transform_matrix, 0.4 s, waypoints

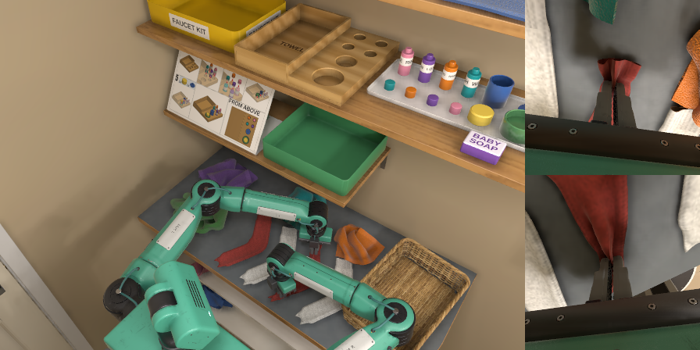R 455 -12 14, 0 0 -100, -40 -92 0, 4. L 665 -7 14, 0 0 -100, 43 -90 0, 4. Base. Camera -156 -465 1362, 54 45 -71, 61 -79 -4
right matrix: 0.918 -0.397 -0.002 0.455 -0.397 -0.918 -0.001 -0.012 -0.002 0.002 -1.000 0.014; gripper: 0.004
left matrix: 0.902 0.432 0.000 0.665 0.432 -0.902 -0.004 -0.007 -0.001 0.003 -1.000 0.014; gripper: 0.004
base: 0.000 0.000 0.000

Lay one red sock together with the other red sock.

right matrix: 0.918 -0.396 -0.007 0.449 -0.396 -0.918 -0.003 -0.011 -0.005 0.006 -1.000 0.031; gripper: 0.005
left matrix: 0.902 0.432 -0.003 0.657 0.432 -0.902 -0.004 -0.006 -0.004 0.002 -1.000 0.031; gripper: 0.005
